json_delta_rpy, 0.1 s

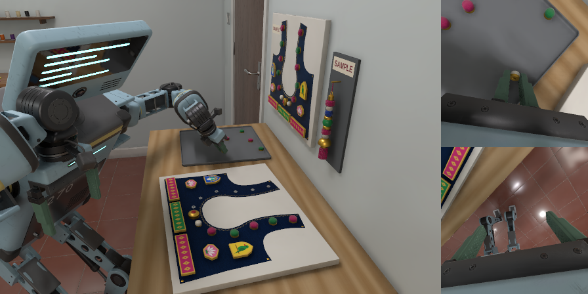R 357 -213 219, 0 0 -100, 0 -100 0, 110. L 409 472 44, 25 49 -84, 88 -47 -1, 17. Base. Camera 811 -576 590, -33 84 -43, 93 36 -1

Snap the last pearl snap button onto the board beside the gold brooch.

{"left": {"position": {"x": 2.1, "y": 7.8, "z": -1.4}, "rotation": {"roll": 3.0, "pitch": -1.6, "yaw": 1.2}, "grip": 0.12}}
